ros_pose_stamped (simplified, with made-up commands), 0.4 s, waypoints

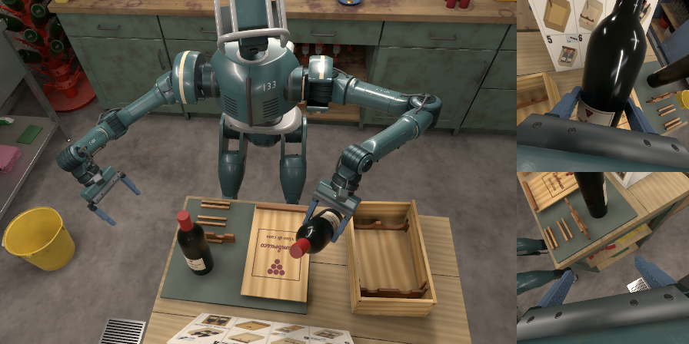R 466 -351 168, 19 54 -82, 94 -33 0, 110. L 526 239 239, 55 -35 -76, -46 -88 8, 76. Base. Camera 1056 194 1158, -60 -12 -79, -13 99 -5
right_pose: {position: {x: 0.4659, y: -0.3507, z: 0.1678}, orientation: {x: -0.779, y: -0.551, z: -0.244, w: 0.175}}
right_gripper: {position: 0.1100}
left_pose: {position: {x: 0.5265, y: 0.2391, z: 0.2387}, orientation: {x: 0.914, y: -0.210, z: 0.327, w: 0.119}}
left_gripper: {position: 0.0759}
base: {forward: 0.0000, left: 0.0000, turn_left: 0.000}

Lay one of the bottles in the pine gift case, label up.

right_pose: {position: {x: 0.4653, y: -0.3510, z: 0.1683}, orientation: {x: -0.778, y: -0.551, z: -0.245, w: 0.175}}
left_pose: {position: {x: 0.5003, y: 0.3453, z: 0.2410}, orientation: {x: 0.972, y: -0.104, z: 0.208, w: -0.035}}
left_gripper: {position: 0.0661}
